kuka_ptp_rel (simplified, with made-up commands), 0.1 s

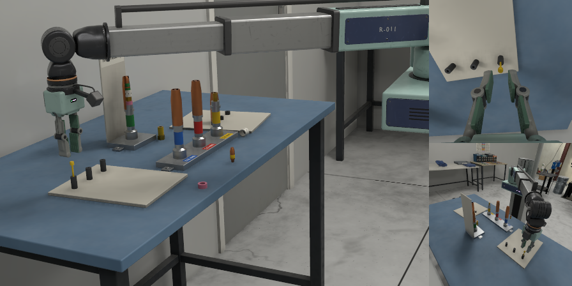R joints -42 92 234 234 0 -92 47, 741 617 943, 0 -1 -100, 9 100 -1, 24. Torso joints 651. Camera -205 1782 1388, 43 -85 -29, -90 -44 -5

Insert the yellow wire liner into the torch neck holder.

PTP_REL {A1 0.00, A2 -0.25, A3 -0.1, A4 -0.1, A5 0.00, A6 0.26, A7 0.00}
